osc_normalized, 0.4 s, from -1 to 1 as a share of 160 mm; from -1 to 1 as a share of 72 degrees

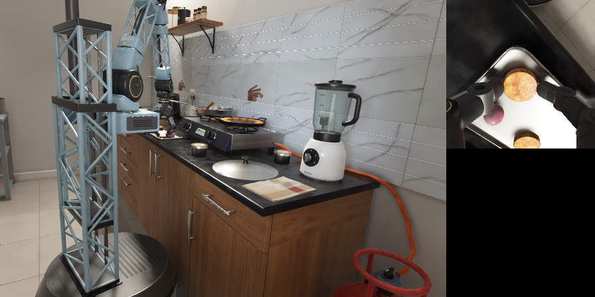R 400 215 850, 0 -1 -100, -51 86 0, 39, tips 0 -33 176, 30 103 172, 0 30 177, -30 109 169. Base. Camera -464 -1168 1157, 68 69 -23, 72 -69 7

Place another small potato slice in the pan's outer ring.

[0.019, -0.251, 0.243, 0.003, 0.001, -0.006, 0.68, 0.000, 0.000, 0.000, 0.000, 0.000, 0.000, 0.000, 0.000, 0.000, 0.000, 0.022, -0.019, 0.000, 0.000, 0.000]
